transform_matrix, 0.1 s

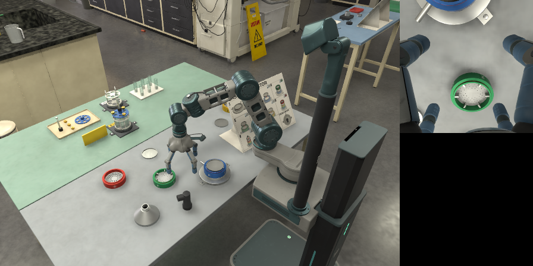R 435 343 103, -1 -1 -100, 0 100 -1, 138, tips 0 -78 157, 78 0 158, 0 78 158, -79 0 157. Base. Camera -385 1005 1063, 58 -55 -61, -70 -71 -2
matrix: -1.000 0.001 -0.005 0.435 0.001 1.000 -0.010 0.343 0.005 -0.010 -1.000 0.103; gripper: 0.138; thumb: 0.000 -0.078 0.157; index: 0.078 0.000 0.158; middle: 0.000 0.078 0.158; ring: -0.079 0.000 0.157
base: 0.000 0.000 0.000

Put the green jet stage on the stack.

matrix: -1.000 0.002 0.003 0.463 0.002 1.000 -0.004 0.382 -0.003 -0.004 -1.000 0.090; gripper: 0.137; index: 0.078 0.000 0.157; middle: 0.000 0.078 0.157; ring: -0.078 0.000 0.157
